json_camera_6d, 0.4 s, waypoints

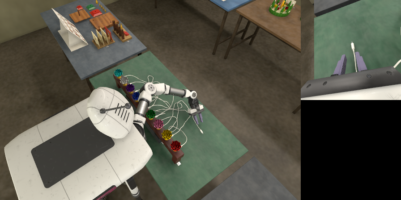R 374 166 1568, 32 92 22, -90 37 -24, 29. Base. Camera 2248, -2 -57 -82
{"arm": {"position": [0.374, 0.166, 1.568], "rotation": [0.299, 0.123, -0.946, -0.898, 0.372, -0.235], "gripper": 0.029}, "base": [0.000, 0.000, 0.000]}

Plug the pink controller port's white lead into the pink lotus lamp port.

{"arm": {"position": [0.388, 0.228, 1.574], "rotation": [0.284, 0.114, -0.952, -0.905, 0.360, -0.227], "gripper": 0.029}, "base": [0.000, 0.000, 0.000]}
